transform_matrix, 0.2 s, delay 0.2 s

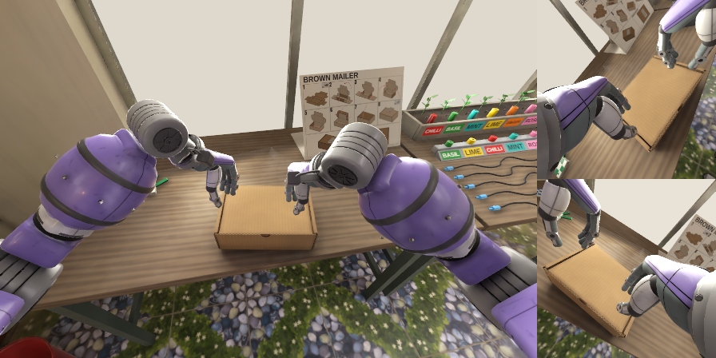R 469 -63 148, -10 11 -99, 98 21 -8, 25, tips 15 26 124, 21 66 126, 4 66 126, -13 67 121. L 490 98 151, -21 -4 -98, -88 43 18, 35, tips 15 -21 124, 21 -71 126, 4 -71 126, -12 -72 122. Base. Head -1 45. Camera 162 -1 531, 71 -1 -71, -1 -100 0
right matrix: -0.196 0.975 -0.102 0.469 0.972 0.207 0.110 -0.063 0.129 -0.078 -0.989 0.148; gripper: 0.025; thumb: 0.015 0.026 0.124; index: 0.021 0.066 0.126; middle: 0.004 0.066 0.126; ring: -0.013 0.067 0.121
left matrix: -0.416 -0.883 -0.215 0.490 -0.901 0.433 -0.035 0.098 0.124 0.179 -0.976 0.151; gripper: 0.035; thumb: 0.015 -0.021 0.124; index: 0.021 -0.071 0.126; middle: 0.004 -0.071 0.126; ring: -0.012 -0.072 0.122
base: 0.000 0.000 0.000
head: -0.010 0.783

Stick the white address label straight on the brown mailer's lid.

right matrix: -0.211 0.976 0.061 0.476 0.971 0.202 0.128 -0.050 0.112 0.086 -0.990 0.146; gripper: 0.023; thumb: 0.015 0.028 0.124; index: 0.021 0.065 0.125; middle: 0.004 0.066 0.125; ring: -0.013 0.066 0.121
left matrix: -0.585 -0.797 -0.149 0.513 -0.805 0.593 -0.011 0.105 0.097 0.113 -0.989 0.151; gripper: 0.020; thumb: 0.015 -0.027 0.124; index: 0.021 -0.061 0.126; middle: 0.004 -0.061 0.126; ring: -0.012 -0.064 0.122
